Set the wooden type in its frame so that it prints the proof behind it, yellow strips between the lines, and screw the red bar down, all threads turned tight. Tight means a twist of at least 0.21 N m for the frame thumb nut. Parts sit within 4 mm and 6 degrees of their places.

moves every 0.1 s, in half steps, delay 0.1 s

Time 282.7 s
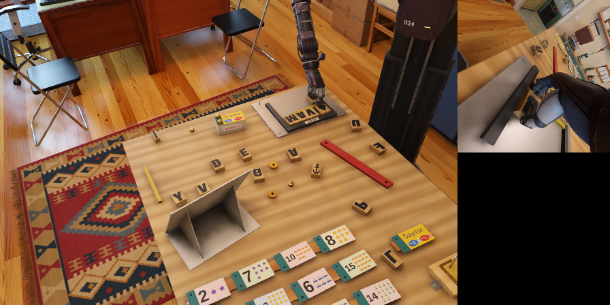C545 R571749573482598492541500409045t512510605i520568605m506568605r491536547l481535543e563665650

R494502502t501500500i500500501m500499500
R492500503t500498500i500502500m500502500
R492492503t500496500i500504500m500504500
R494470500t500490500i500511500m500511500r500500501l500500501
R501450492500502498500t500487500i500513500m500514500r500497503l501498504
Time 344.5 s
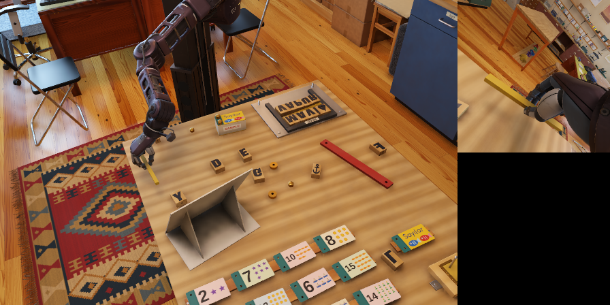C545 R418731472500600500410500456007t512526604i520546606m506547605r492534548l482534544e421677548

R547502541500454502500
R558502552500442502500
R564502556500436500500
R566502555502434500500e470526558
R566504555502434500500e480538558
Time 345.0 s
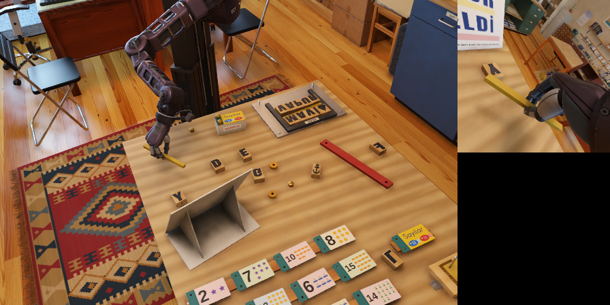C545 R431732484499600500443499418007t512526604i520546606m506547605r492534548l482534544e411678560

R568504555502434500500e486540557
R566502555500434500500e494542553
R566502555500432500500e499540548
R566504555500432500500e499530542
R568504555500432500500e504528534
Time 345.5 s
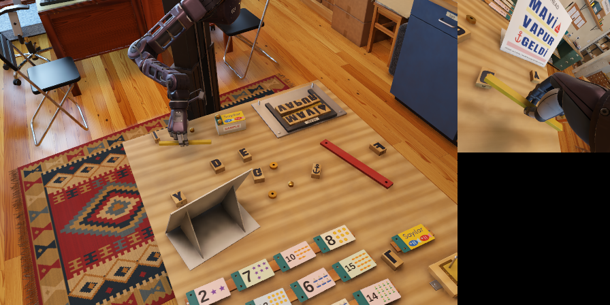C545 R449732499497600500502500400007t512526604i520546606m506547605r492534548l482534544e408690575

R568504555502432500500e506524526
R566504555502434502500e505518518
R566504555500434502500e507514512
R568504557500432500500e504508504
R568504557500432500500e506506496
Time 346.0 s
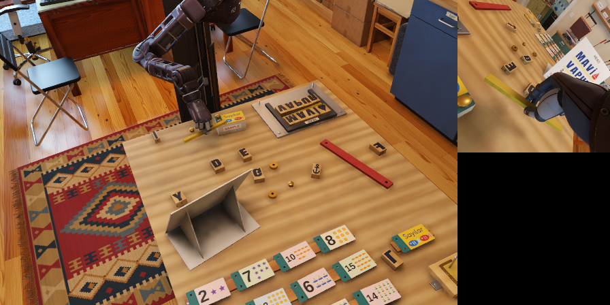C545 R466732514497600497561500420007t512526604i520546606m506547605r492534548l482534544e409696583

R568504555500432500500e507504485
R566504555500434500500e504492474
R566504555500434500500e501482462
R566504555502434500500e507480451
R568504557502432500500
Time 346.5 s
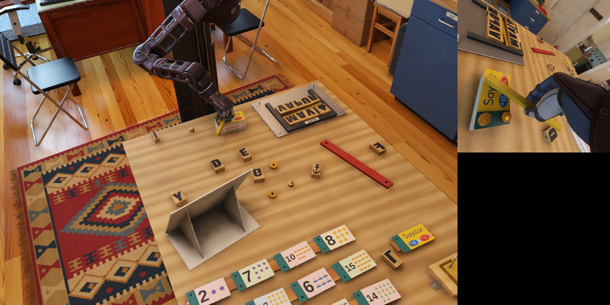C545 R484733529499600495596500471007t512526604i520546606m506547605r492534548l482534544e410696579

R566504555500432500500
R566504555500434500500
R566504555500434500500
R566504555500434500500t503516494m499493496r500501499l500501499
R568504555500432500500e560470414
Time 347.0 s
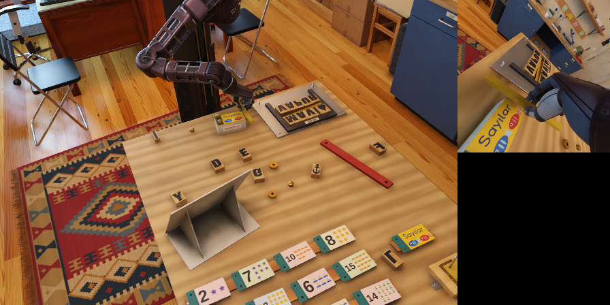C545 R502733544502600494594500534007t512526604i520546606m506547605r492534548l482534544e417692562

R566504555500434500500e570464411
R566504555500434500500e582470418
R564504554500434500500t503516495i498491496m499493497r499501500e595482431
R564502552500434500500e603504451
R562504550500438500500e604524471
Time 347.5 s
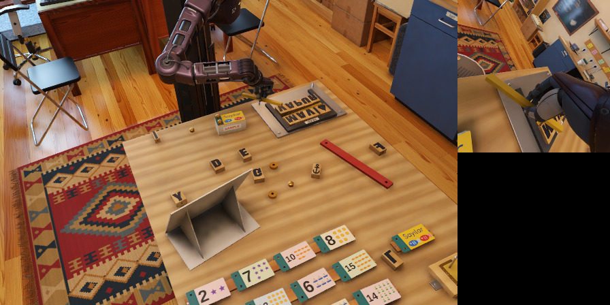C545 R519734559506600496556500583007t513527604i520546606m506547605r492535547l482535543e437686541

R564504552500438500500e611530482
R564502554500434500500e620526489
R564504556500434498500e624510493
R566508555500434498500e628484491
R564522552500436498500e628470497
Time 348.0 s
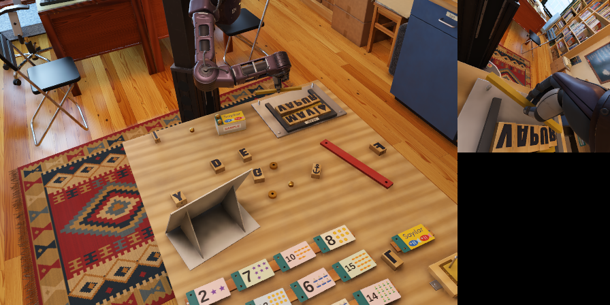C545 R536734573508600500498500600007t513526604i520546606m505546605r491536547l482535543e469693537

R558536548500440498500e621472509
R539546535500460500500e583484514
R519546519500480500500e543492511
R505530508500492498500e516498505
R498512502
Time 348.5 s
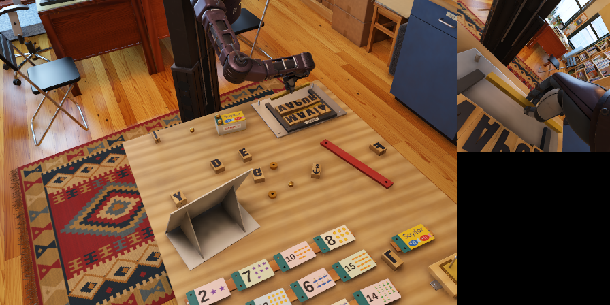C545 R548744582508600504460500592007t513526604i520546606m505546605r491536547l482535543e495688539

Rt501516495
hold
hold
hold
hold
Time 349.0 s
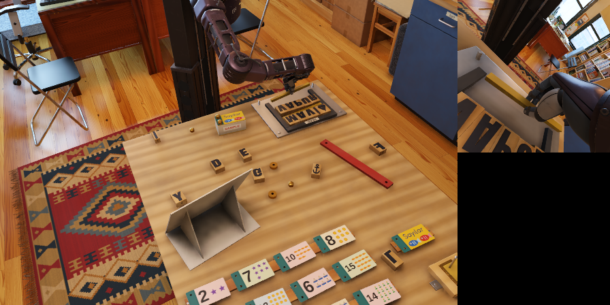C545 R547745582508600504460500592007t513526604i520546606m505546605r491536547l482535543e496688539

R498502502
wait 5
R500508502500502504500
R500516500501504508500e508496501
R498518498500504506500e506490498
R494514498e500490494
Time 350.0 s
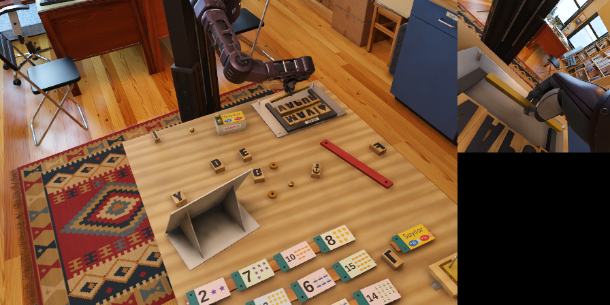C545 R547747582505600504461498592007t513526604i520546606m505546605r491536547l482535543e496688540

R492510499e498490494
R494508500498500502500e502490496
R498508500496500504500e508492499
R498508502496500506500e512492501
R498508502498500506500e514490501
